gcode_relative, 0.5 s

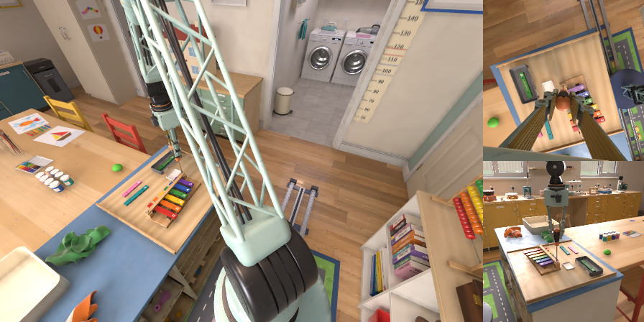R 651 -387 1006, 1 0 -100, -89 45 -1, 31. Camera 16 136 1648, 32 -65 -69, -90 -44 0

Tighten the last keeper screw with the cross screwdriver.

G91 G1 X-1.5 Y1.5 Z0.3 A0.2 B0.2 C-43.0 S0.2
